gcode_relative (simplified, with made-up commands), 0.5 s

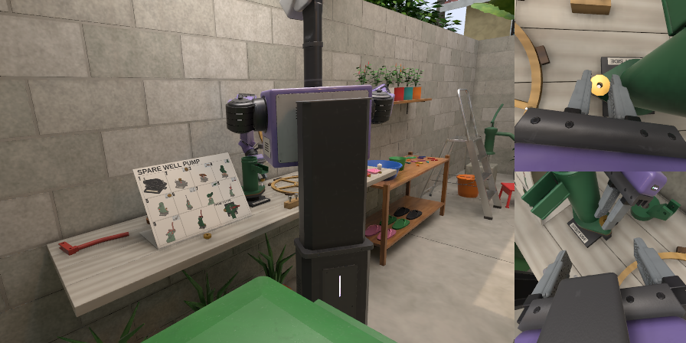R 484 -2 989, 0 77 -64, 100 0 0, 94. L 497 111 906, -59 -23 -77, -37 93 0, 27. Base. Camera -929 364 1282, 96 -16 -23, -17 -98 -5

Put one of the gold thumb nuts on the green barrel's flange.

T2 G91 G1 X-0.8 Y0.2 Z-9.1 A0.0 B0.0 C0.0 S11.8
